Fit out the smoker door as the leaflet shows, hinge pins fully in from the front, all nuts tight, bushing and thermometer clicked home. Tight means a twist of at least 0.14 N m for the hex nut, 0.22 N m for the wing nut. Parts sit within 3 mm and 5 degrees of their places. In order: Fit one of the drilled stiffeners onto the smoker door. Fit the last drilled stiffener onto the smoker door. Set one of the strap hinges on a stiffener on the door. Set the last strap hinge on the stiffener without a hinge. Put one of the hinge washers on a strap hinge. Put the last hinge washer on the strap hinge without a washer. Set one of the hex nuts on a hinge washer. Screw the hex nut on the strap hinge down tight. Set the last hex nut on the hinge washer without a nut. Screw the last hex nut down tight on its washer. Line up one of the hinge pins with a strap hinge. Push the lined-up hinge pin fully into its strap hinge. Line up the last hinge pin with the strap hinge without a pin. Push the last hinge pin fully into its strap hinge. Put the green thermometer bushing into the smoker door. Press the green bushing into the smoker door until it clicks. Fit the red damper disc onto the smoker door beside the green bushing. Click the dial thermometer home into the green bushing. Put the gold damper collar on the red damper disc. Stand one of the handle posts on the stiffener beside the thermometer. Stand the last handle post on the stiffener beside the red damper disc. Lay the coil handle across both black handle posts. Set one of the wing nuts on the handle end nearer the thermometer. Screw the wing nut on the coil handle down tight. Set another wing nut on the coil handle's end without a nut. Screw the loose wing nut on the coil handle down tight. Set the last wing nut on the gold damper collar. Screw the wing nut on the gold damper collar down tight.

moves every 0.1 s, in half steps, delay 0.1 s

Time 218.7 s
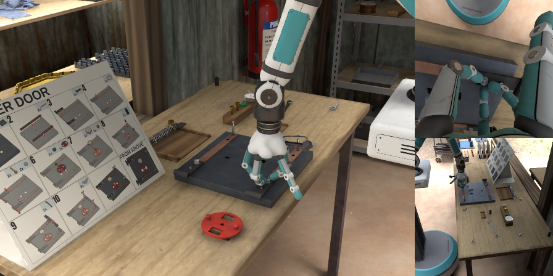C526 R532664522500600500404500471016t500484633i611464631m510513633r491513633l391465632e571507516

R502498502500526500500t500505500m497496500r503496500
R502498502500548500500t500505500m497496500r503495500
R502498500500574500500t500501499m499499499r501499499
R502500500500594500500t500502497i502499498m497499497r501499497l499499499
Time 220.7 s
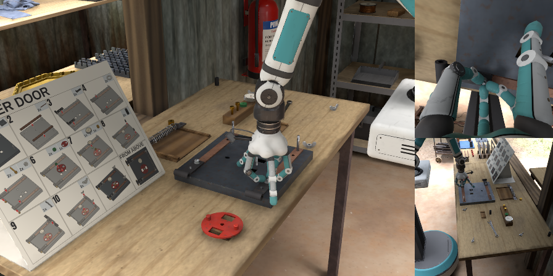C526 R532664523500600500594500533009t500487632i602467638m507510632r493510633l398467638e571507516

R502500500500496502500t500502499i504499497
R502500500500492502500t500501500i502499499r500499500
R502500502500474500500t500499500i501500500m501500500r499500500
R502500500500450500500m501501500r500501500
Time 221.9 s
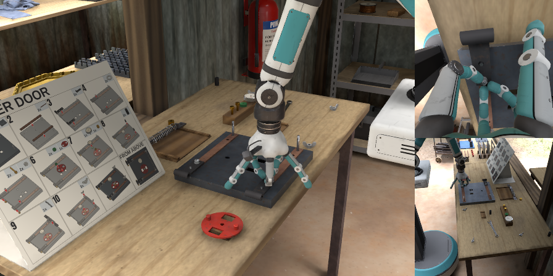C526 R532664523500600500491500600015t500484632i604466637m509512632r491513633l397467637e571507516

R504498500500396500500i504499497l495498496
R502498500500396500500i504499497l497499497
R502500500500396500500
R502500500500394500500i504499496l498499498
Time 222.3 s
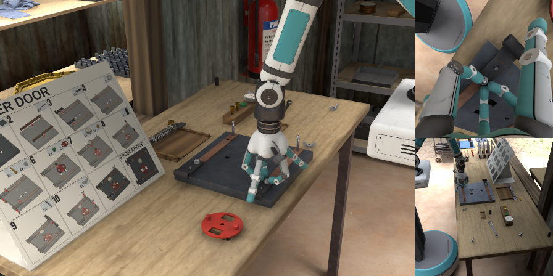C526 R532664522500600500424500565016t500484632i606465635m509513632r491513633l389464631e571507516

R504498502500394500500i504499496l497499497
R502498502502396500500i504499496
R502498500502412500500
R502498500500452500500i502499498
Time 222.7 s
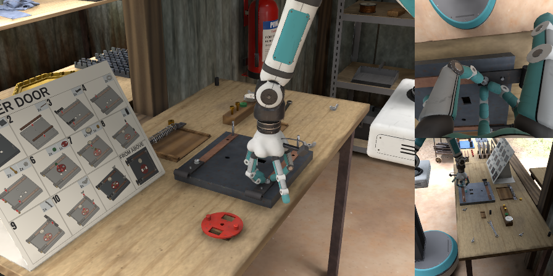C526 R532664523500600500400500491016t500484632i611464631m509513632r491513633l388464630e571507516

hold
hold
hold
R504498500500502500500t500502500m499498500r502497499l499500499
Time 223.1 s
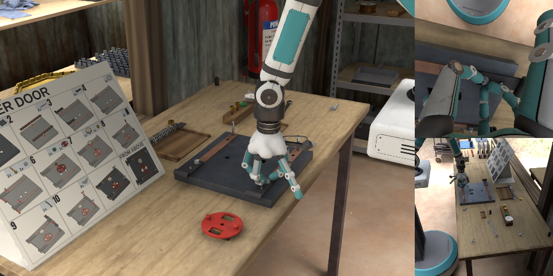C526 R532664523500600500404500470016t500484632i613463629m509513632r491513633l388464630e571507516

R504498500500508500500t500505500m498496500r503496499
R502498500500526500500r503496500
R502498500500548500500t500505500m497496500r503496500l498499498
R502498500500574502500t500499500m500501500r503496500
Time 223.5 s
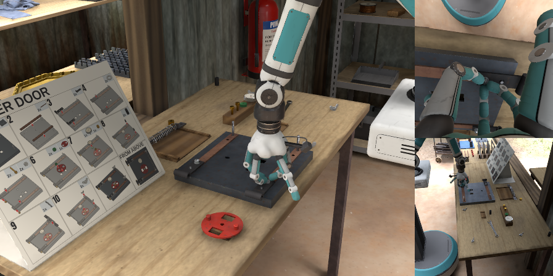C526 R532664523500600500401500484009t500488633i613463629m508510633r493510633l390464632e571507516

R502500500500594502500t500502499i499500501m499499499r500499499
R502502500500604500500t500503497i496501504m498499498r501499498l501500501
R502502500498606500500t500503498i495502505l503501503
R502500500500604500500i494502505l504501503
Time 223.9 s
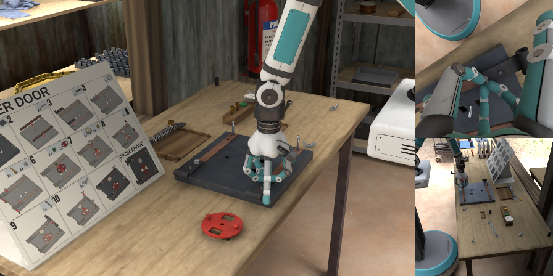C526 R532664523500600500414500551009t500488633i611464631m508510633r493510633l389464631e571507516

R502500500500604500500l503501503
R502500500500606502500
R502500502500606502500i496501503m499499499r501498498l503501503
R502500502500604502500i496501503l502501502
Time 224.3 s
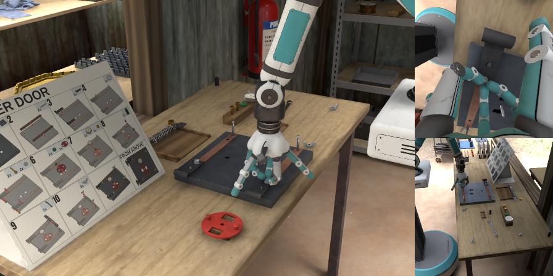C526 R532664522500600500476500597009t500488633i606466635m508510633r493510633l392465634e571507516

R502500502500604500500
R502500502500604500500r501499499
R500500502500604502500l499500499
R502500502500604502500
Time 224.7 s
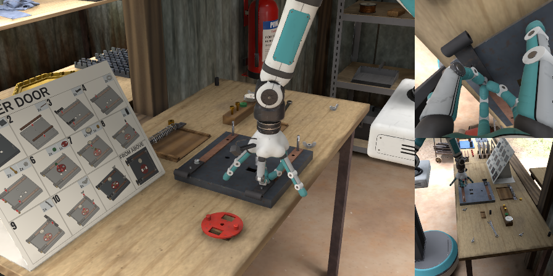C526 R532664522500600500551500586009t500488633i602466638m508510632r493511632l394466636e571507516

R502500502500604500500
R502500502500588500500
R504500500500548500500
R504500500
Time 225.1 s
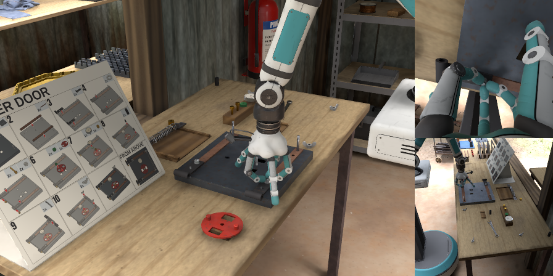C526 R531664523500600500594500535009t500488632i602467638m508510632r493511633l396466637e571507516

R504500500500502500500
hold
hold
R504500502500498500500t500501500r500498499l498499499
R504500502500492500500t500501500m499500500r500499500l499500500
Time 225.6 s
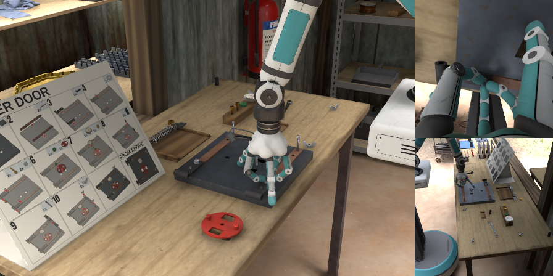C526 R532664522500600500595500532009t500488632i602467638m508510632r493511633l396466637e571507516

R504500500500472500500t500499500m500501500r500501500
R504500500500450500500m501501500r500501500
R504500500500426500500t500498500m501501500r499502500
R502500500500406500500t500498500m501502500r499502500
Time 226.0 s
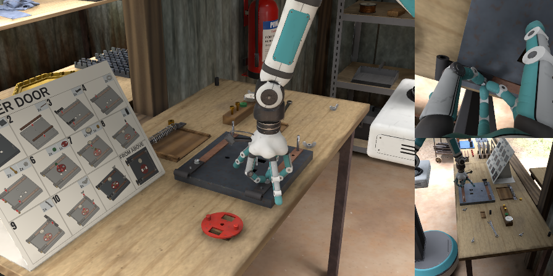C526 R532664522500600501586500551010t500487632i602467638m508510632r493512633l396467637e571507516

R502498500500398500500t500497500m501502500
R502498502500396500500i502499498r499501500l497499498
R502498502500396500500i506498495l494498495
R502498500500396500500i508498494r499500500l495498496
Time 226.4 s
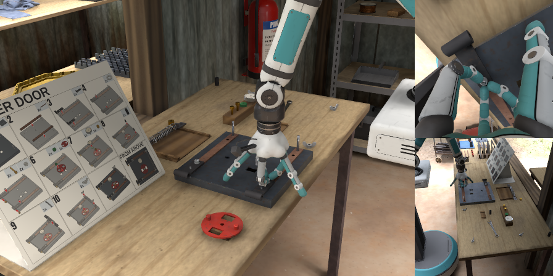C526 R532664522500600501530499595015t500484633i602466638m509512632r492513633l397467638e571507516

R502498500500396500500i508498494l494498495
R502498500500396500500m500501500l495498495
R502498502500396500500i503499498
R502498502500396500500l497499497
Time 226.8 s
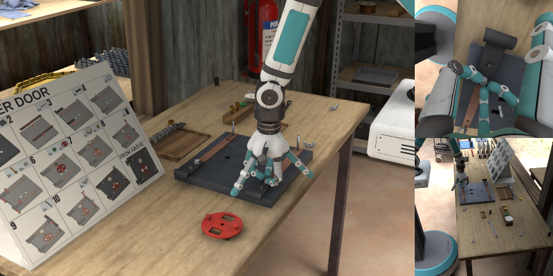C526 R532664522500600500454499589016t500484633i612464630m509512632r491513633l390465632e571507516

R502498500500396500500l496499496
R502498500500396500500l497499498
R504498500500394500500i502499498l496499496
R504498500500394500500l497499497
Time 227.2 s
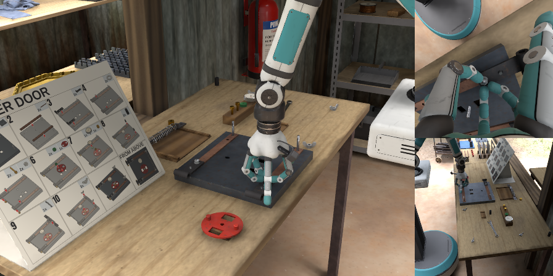C526 R532664523499600500405499530016t500484633i611464631m509513632r491513633l390464632e571507516

R502498500500412500500l498499498
R502498500502452500500i500500499
hold
R502500500500500500500
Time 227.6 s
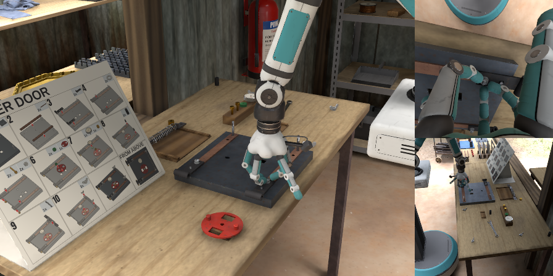C526 R532664523500600500404500471016t500484633i613463629m509513632r491513633l386463628e571507516

hold
Ri500500501
Rt500503500i501500500m499498500r501497500
R504498500500502500500t500505500m498496500r503496500
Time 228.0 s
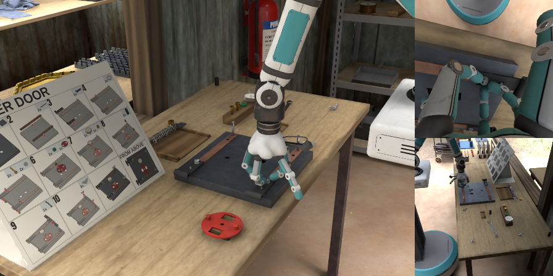C526 R532664523500600500404500470016t500484633i613463629m509513632r491513633l387463629e571507516

R504498500500512500500t500505500r503496500
R502498500500532500500t500505500m497496500r503496500
R502498500500556500500t500501499m499500499r501499499l501500501
R502498500500582500500t500503497i499500501m498498498r501497497l503501503
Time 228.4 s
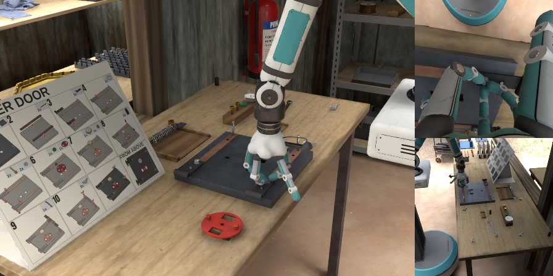C526 R532664522500600500402500482009t500488633i612464630m508510633r493510634l387463629e571507516

R502500502500598502500t500503496i496501504m498498497r502497496l506502505
R502500502500602502500t500504497i494502506m497498498r502496497l507502506
R502500500500604500500t500504498i493502506r502497498l506502505
R502500500498604500500i494502505r501497499l506502505
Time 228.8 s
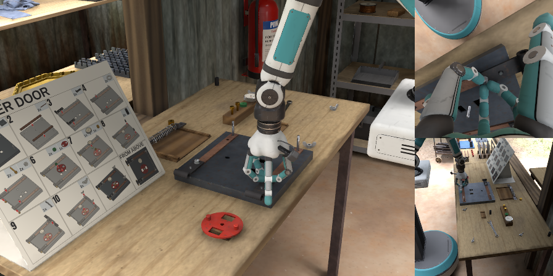C526 R532664523500600501412499547009t500487632i609465633m509510632r493510632l392465633e571507516

R502500502500588502500l506502505
R502500502500548502500r501497498l506502504
hold
Ri499501501l501500500
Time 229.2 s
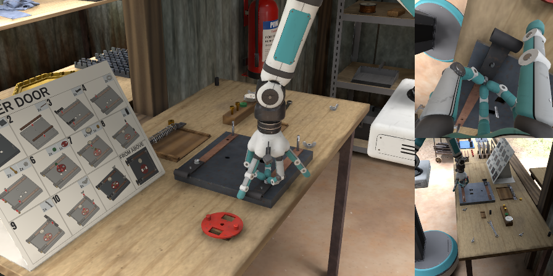C526 R532664522500600500454500589009t500488633i603466638m508510633r493510633l398467639e571507516

Rl503501502
R500502502500502500500t500509494i501500499m495494495r504494495
R500502502500506500500t500509493i502499498m494494494l501500500
R500500502500508500500t500510493i504499497r504493495l497499498
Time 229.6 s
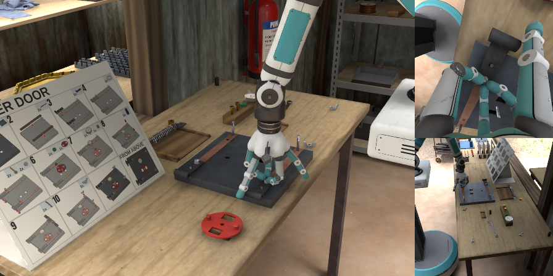C526 R532664522500600500456500590009t500488633i602467638m508510633r493510633l402468641e571507516

R500500502500510500500i505498496m494493493r504492494l496499497
R500502502500510500500t500511492m493493493r505492494l496499497
R500502502500510500500r505492493
R500500502500510502500
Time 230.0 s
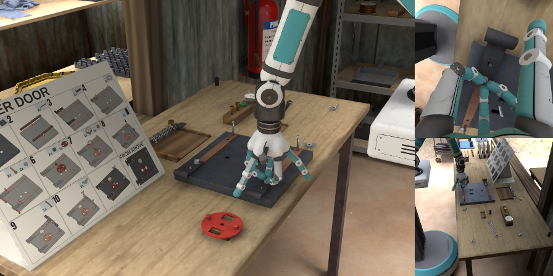C526 R532664522500600500463500593008t500488633i605466636m508510633r493510633l399467638e571507516

R500502502500510502500t500512491m492492492r505491493
R500502502500512500500t500512490m492491491r506490492
R500502502500512500500
R500502502500510500500t500513489r506490491l501500501
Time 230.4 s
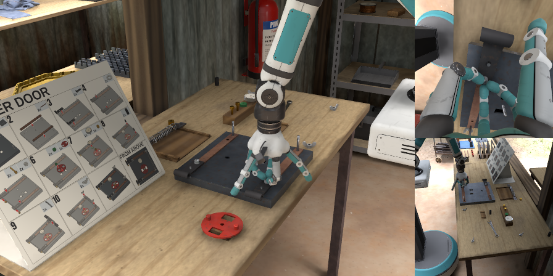C526 R532664522500600500471500596008t500488633i605466636m508510633r493510633l398467638e571507516

R500500502500510500500t500514489i501500499m491490490r507489491
R500500502500510500500
R500502502500510502500t500515488m491489489r507488490l501501501
R500502502500510502500
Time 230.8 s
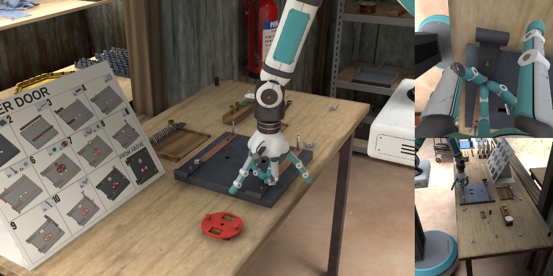C526 R532664522500600500479500598008t500488633i603467637m508510633r493510633l399467638e571507516

R500502502500512500500t500516487i502499498m490489488r507488489l501501501
R500502502500512500500
R500502502500510500500t500517485m489488487r508487488l502500501
R500502502500510500500
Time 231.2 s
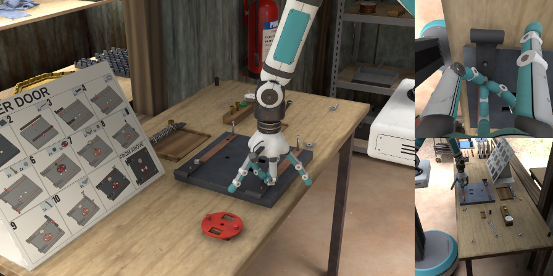C526 R532664522500600500487500599008t500488633i602467639m508510633r493510633l400468639e571507516

R500502502500510500500
R500502502500510502500t500518484i503499497m489487486r509486487l501500501
R500502502500512502500
R500502502500512500500t500519483i503499498m488486485r509485486l502501501
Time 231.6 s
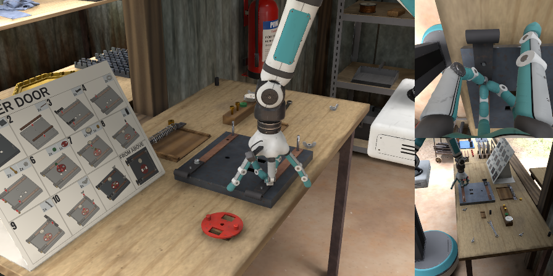C526 R532664522500600500495500600008t500488633i601467639m508510633r493510633l401468640e571507516

R500502502500510500500
R500502502500510500500t500519482m488485484r510484485
R500502502500512500500
R500502502500512500500t500520481m487485483r510484484l501500501
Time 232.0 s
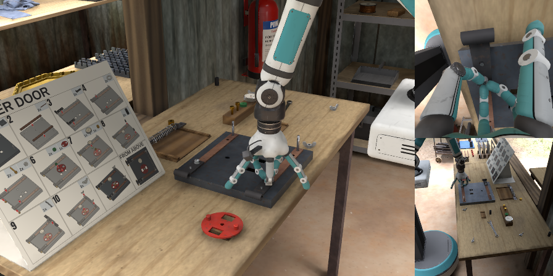C526 R532664522500600500504500600008t500488633i603466638m508510633r493510633l403469641e571507516

R500502502500510502500
R500502502500510502500t500521480i499500500m486484482r510483484
R500502502500512500500
R500502502500516500500t500522479i499500500m486484481r511482483l501501501
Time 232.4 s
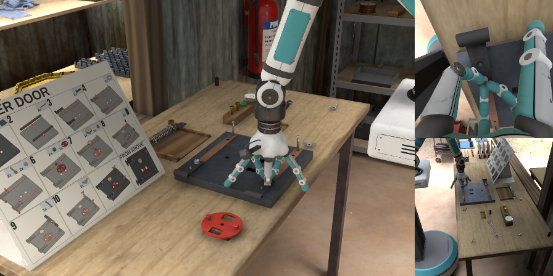C526 R532664522500600500512500599008t500488633i603467638m508510633r493510633l404469642e571507516

R500502502500524500500t500522478i496502503m486483480r511482482
R500502502500534500500i494502504m485483480
R500502502500544500500t501523477i494502504m485483479r511481481
R500502504500550502500
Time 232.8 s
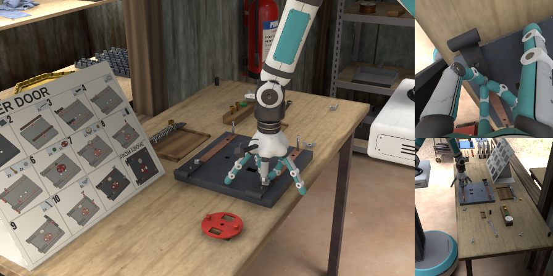C526 R532664522500600500532500595009t500488633i598468641m509510633r494510633l405469643e571507516

R500502504500554502500t501523476i497501501m484482478r511480480
R500502502500556500500
R500502502500556500500i497501501m482483477r510479479
R500502502500554500500t501524475i497501502m481483476r510478478
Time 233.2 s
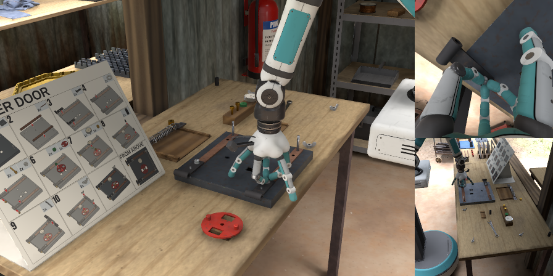C526 R532664522500600500567500574009t500488633i594469642m510509633r495511633l405469643e571507516

R500502502500550500500
R500502502500538502500t501524474i498501501m481482475r511477477l501500500
R502502504500520502500t501525473i498501501
Rt501525473m480482474r511476476l501500500
